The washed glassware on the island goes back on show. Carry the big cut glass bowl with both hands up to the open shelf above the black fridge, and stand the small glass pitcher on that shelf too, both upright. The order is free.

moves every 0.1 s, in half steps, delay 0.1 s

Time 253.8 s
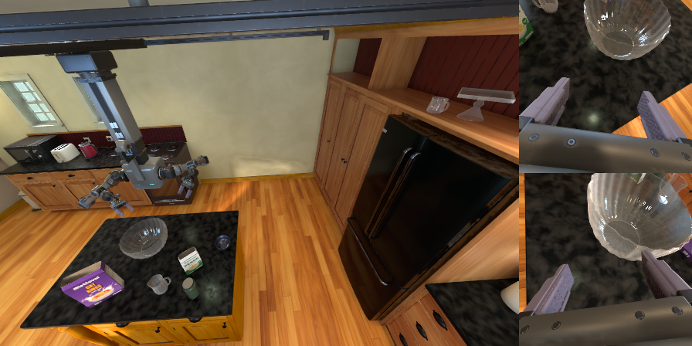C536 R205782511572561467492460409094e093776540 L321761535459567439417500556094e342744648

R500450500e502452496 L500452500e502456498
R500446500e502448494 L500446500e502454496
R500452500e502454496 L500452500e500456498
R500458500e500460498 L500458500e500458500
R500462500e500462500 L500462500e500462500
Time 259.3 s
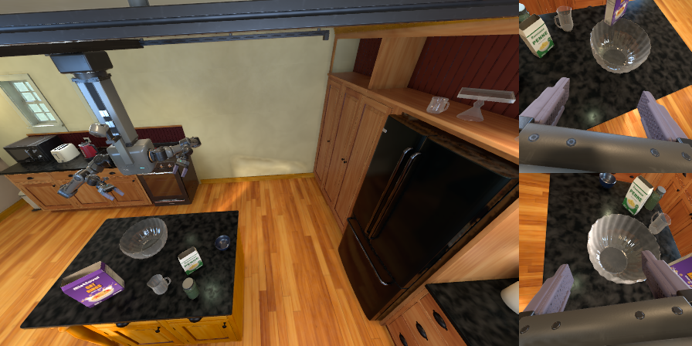C536 R209737510576561479507460408094e094732519 L319717553469567433409500542094e319700670

B501466567
B502464571
B502463575
B502462578
B502460579
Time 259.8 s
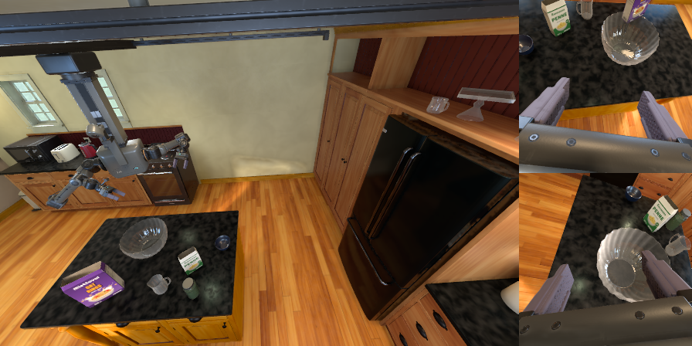C536 R216737510579561500531460414094e103732486 L311717581488567427401500516094e278700695

B502460579
B502461578
B502462576
B502463574
B502465570
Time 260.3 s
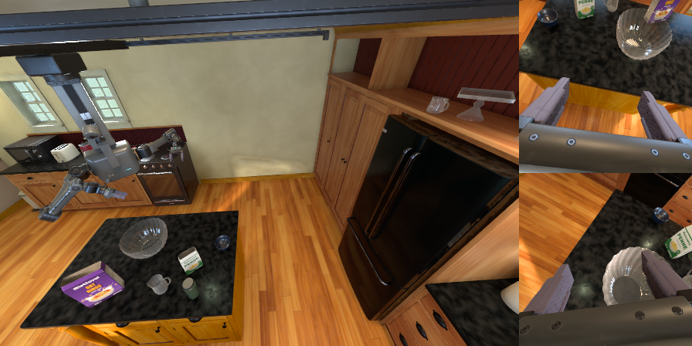C536 R223737513575561524556460427094e122732456 L292717609511567427401500486094e227700707

B501467565
B501470559
B501474552
B500478544
B500482537
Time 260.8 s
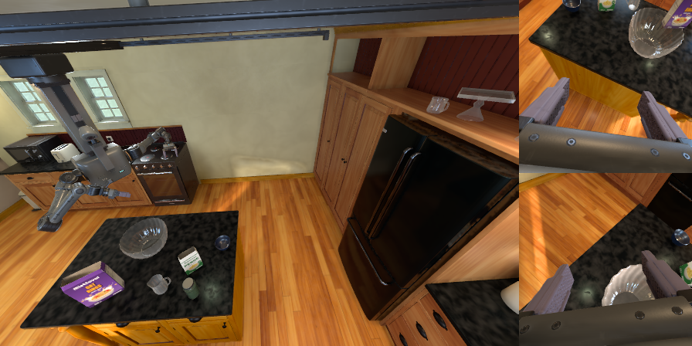C536 R228737516568561541571460442094e141732439 L273717625527567431407500463094e190700706

B500486528
B500490519
B500495510
hold
hold
